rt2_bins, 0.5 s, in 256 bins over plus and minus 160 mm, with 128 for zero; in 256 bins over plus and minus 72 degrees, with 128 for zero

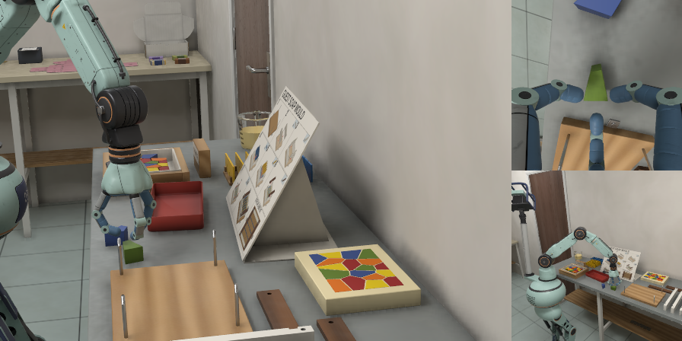R 308 -472 51, 0 0 -100, 96 -28 0, 36, tips 0 -26 133, 22 13 133, -22 13 133. Base. Camera 209 -2023 586, 21 94 -26, 97 -23 -3

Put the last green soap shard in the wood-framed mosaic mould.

0 127 126 114 128 128 128 190 128 128 128 128 128 128 128 128 128 128 128 128
